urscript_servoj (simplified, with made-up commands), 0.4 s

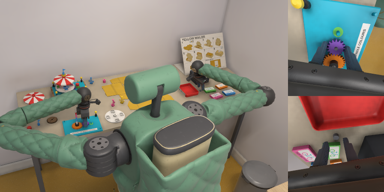R joints 110 99 -115 108 -116 91 -77, 526 -812 39, -2 -37 -93, 100 -4 0, 35. L joints 84 42 -91 126 82 -89 -27, 595 87 30, 0 1 -100, -94 34 0, 42. Torso joints 537. Camera -625 568 1155, 65 -49 -58, -56 -83 6
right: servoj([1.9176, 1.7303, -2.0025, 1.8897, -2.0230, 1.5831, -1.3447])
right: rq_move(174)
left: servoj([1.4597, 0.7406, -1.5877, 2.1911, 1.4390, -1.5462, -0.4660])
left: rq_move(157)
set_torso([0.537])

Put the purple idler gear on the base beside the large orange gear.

left: servoj([1.4541, 0.7414, -1.5907, 2.1902, 1.4313, -1.5422, -0.4671])
left: rq_move(180)
